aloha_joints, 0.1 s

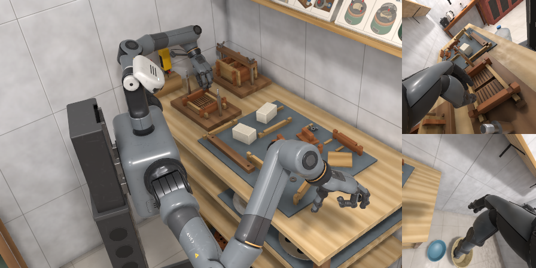R joints 8 74 32 123 72 -103 34, 462 -443 286, 1 -1 -100, 98 -20 1, 96, tips 17 -13 122, 29 106 123, 6 107 125, -13 40 67. L joints 46 112 -64 76 153 -85 -100, 391 583 107, 1 -3 -100, -32 95 -4, 19, tips 17 -29 124, 25 -65 125, 6 -64 124, -13 -41 67. Torso joints 541. Base. Camera -14 -1152 1163, 16 78 -60, 95 -29 -12
[0.803, 1.958, -1.115, 1.333, 2.678, -1.476, -1.741, 0.20, 0.017, -0.029, 0.124, 0.025, -0.065, 0.125, 0.006, -0.064, 0.124, -0.013, -0.041, 0.067, 0.144, 1.299, 0.563, 2.148, 1.254, -1.797, 0.590, 1.00, 0.017, -0.013, 0.122, 0.029, 0.106, 0.123, 0.006, 0.107, 0.125, -0.013, 0.040, 0.067, 0.541, 0.000, 0.000, 0.000]

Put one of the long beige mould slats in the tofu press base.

[0.839, 1.983, -1.053, 1.485, 2.652, -1.391, -1.574, 0.25, 0.017, -0.026, 0.124, 0.025, -0.068, 0.125, 0.006, -0.067, 0.124, -0.013, -0.041, 0.067, 0.144, 1.299, 0.563, 2.148, 1.255, -1.797, 0.590, 1.00, 0.017, -0.013, 0.122, 0.029, 0.106, 0.124, 0.006, 0.107, 0.125, -0.013, 0.040, 0.067, 0.541, 0.000, 0.000, 0.000]
